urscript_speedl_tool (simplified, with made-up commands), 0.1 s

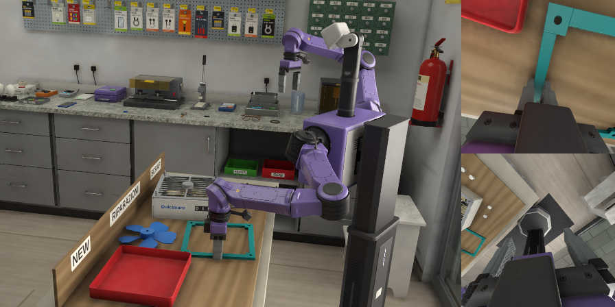R 267 337 2001, 0 100 0, 66 0 75, 94. L -5 760 1313, 0 100 0, 2 0 100, 17. Base. Camera 787, 1 31 95, 100 -5 0

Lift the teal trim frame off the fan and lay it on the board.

right: speedl(in_tool([0.000, 0.000, 0.000, 0.00, 0.00, 0.00]), a=5)
right: rq_move(0)
left: speedl(in_tool([0.000, 0.001, 0.000, 0.05, -0.02, 0.00]), a=5)
left: rq_move(167)
set_base([0.000, 0.000, 0.00])
